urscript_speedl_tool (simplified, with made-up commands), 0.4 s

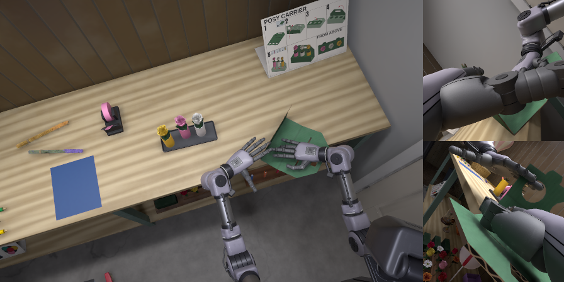R 245 1366 400, -39 91 10, -89 -41 19, 44, tips 64 89 68, 30 143 97, 5 154 102, -17 114 119, -45 124 83. L 84 1304 382, 52 78 36, -64 63 -43, 96, tips 118 1 52, 30 -142 99, 5 -150 107, -20 -145 97, -45 -123 84. Base. Camera 2144, -7 94 34, 100 8 0

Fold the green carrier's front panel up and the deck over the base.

right: speedl(in_tool([0.000, 0.000, 0.000, 0.00, 0.00, 0.00]), a=5)
right: rq_move(136)
right: set_thumb([0.000, 0.000, 0.000])
right: set_index([0.000, 0.000, 0.000])
right: set_middle([0.000, 0.000, 0.000])
right: set_ring([0.000, 0.000, 0.000])
right: set_little([0.000, 0.000, 0.000])
left: speedl(in_tool([0.038, -0.052, 0.094, 0.08, 0.00, 0.00]), a=5)
left: rq_move(0)
left: set_thumb([0.000, 0.000, 0.000])
left: set_index([-0.001, 0.002, 0.002])
left: set_middle([0.000, -0.002, -0.001])
left: set_ring([0.000, 0.000, 0.000])
left: set_little([0.000, 0.000, 0.000])
set_base([0.000, 0.000, 0.000])
